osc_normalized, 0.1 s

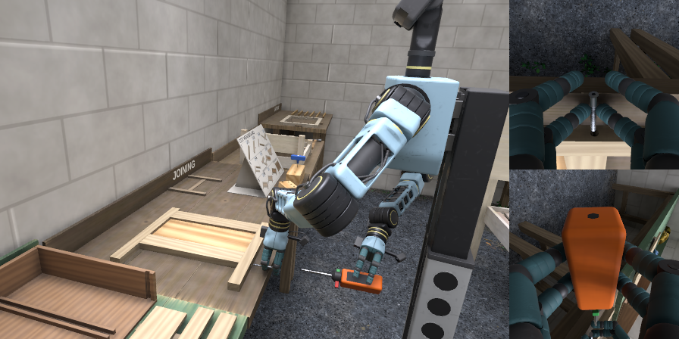R 95 168 808, 11 82 -56, -10 57 82, 34, tips 18 -25 130, 19 25 131, -19 26 131, -19 -25 131. L 347 215 798, 9 2 -100, -17 99 0, 19, tips 19 18 131, 19 -18 131, -19 -11 130, -19 10 129. Base. Camera 52 1021 1376, 39 -87 -31, -90 -43 4

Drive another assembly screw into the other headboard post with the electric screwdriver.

[0.000, 0.000, 0.000, 0.000, 0.000, 0.000, 0.65, 0.000, 0.000, 0.000, 0.000, 0.000, 0.000, 0.000, 0.000, 0.000, 0.000, 0.000, 0.000, 0.012, 0.006, 0.000, 0.000, 0.000, 0.000, 0.65, 0.000, 0.000, 0.000, 0.000, 0.000, 0.000, 0.000, 0.000, 0.000, 0.000, 0.000, 0.000, 0.000, 0.000, 0.000]
